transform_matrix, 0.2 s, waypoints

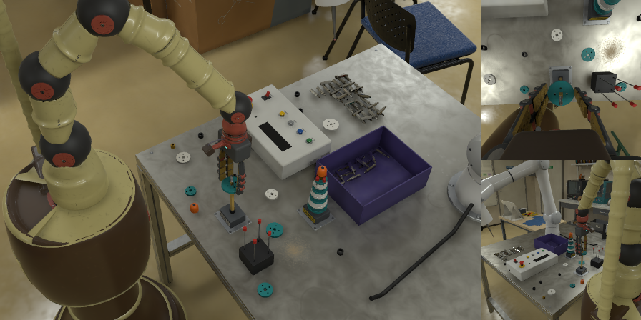R 440 -125 178, -5 -1 -100, 19 -98 0, 59. Base. Camera 39 -1154 1498, 25 62 -74, 92 -39 -1
matrix: 0.981 0.186 -0.049 0.440 0.186 -0.982 -0.011 -0.125 -0.051 0.001 -0.999 0.178; gripper: 0.059
base: 0.000 0.000 0.000

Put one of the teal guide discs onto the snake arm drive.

matrix: 0.970 0.187 -0.154 0.444 0.184 -0.982 -0.033 -0.125 -0.158 0.004 -0.988 0.103; gripper: 0.054
base: 0.000 0.001 0.000
